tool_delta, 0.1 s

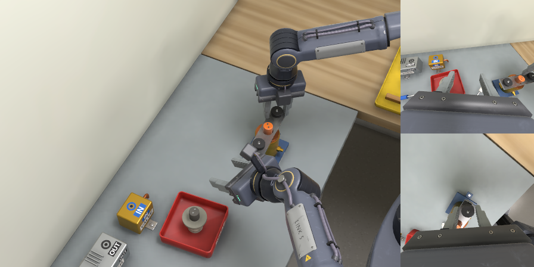R 152 1176 912, -2 100 0, 98 2 17, 39. L 22 1103 689, -57 60 56, 70 0 72, 60. Camera 1291, -3 81 58, 100 3 0

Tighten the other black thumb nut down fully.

R500500500499500440500 L500500500
